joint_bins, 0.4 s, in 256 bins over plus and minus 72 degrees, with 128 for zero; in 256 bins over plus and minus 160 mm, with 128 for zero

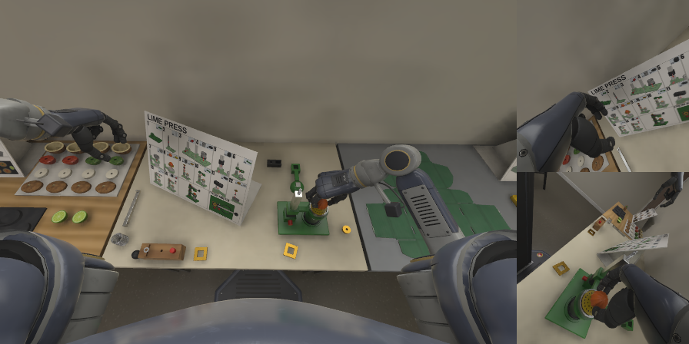R joints 84 45 -87 112 81 -92 -63, 332 -195 155, 0 0 -100, 1 100 0, 29, tips 15 23 124, 23 66 125, 6 68 125, -10 43 56, -22 42 51. L joints 87 68 -55 115 76 -93 6, 401 360 334, 0 0 -100, -99 17 0, 42, tips 15 -19 124, 24 -75 125, 6 -75 125, -10 -41 66, -22 -39 60. Torso joints 673. Base. Head 0 58. Camera 102 1 700, 53 0 -85, 0 -100 0

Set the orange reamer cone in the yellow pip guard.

132 124 124 123 127 130 120 36 128 128 128 128 128 128 128 128 128 128 128 128 128 128 128 128 128 128 128 128 128 128 111 128 128 128 128 128 128 128 128 128 128 128 128 128 128 128 128 128 128 128 128 128
